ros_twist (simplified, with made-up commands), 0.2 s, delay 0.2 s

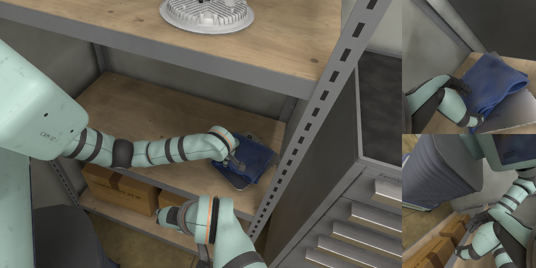R 418 -21 154, 29 19 -94, -74 67 -9, 41, tips 12 13 104, 18 66 105, 3 66 106. L 666 156 61, 4 3 -100, -80 -60 -4, 46, tips 13 -10 104, 18 -69 105, 3 -69 105. Camera 325 -264 752, 32 59 -74, 91 -42 6

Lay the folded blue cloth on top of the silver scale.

right_twist: {linear: {x: 0.000, y: -0.002, z: 0.000}, angular: {x: 0.00, y: 0.00, z: 0.00}}
right_gripper: {position: 0.041}
right_thumb: {thumb_x: 0.000, thumb_y: 0.000, thumb_z: 0.000}
right_index: {index_x: 0.000, index_y: 0.000, index_z: 0.000}
right_middle: {middle_x: 0.000, middle_y: 0.000, middle_z: 0.000}
left_twist: {linear: {x: -0.022, y: 0.081, z: 0.073}, angular: {x: 0.04, y: -0.01, z: -0.26}}
left_gripper: {position: 0.046}
left_thumb: {thumb_x: 0.000, thumb_y: 0.000, thumb_z: 0.000}
left_index: {index_x: 0.000, index_y: 0.000, index_z: 0.000}
left_middle: {middle_x: 0.000, middle_y: 0.000, middle_z: 0.000}
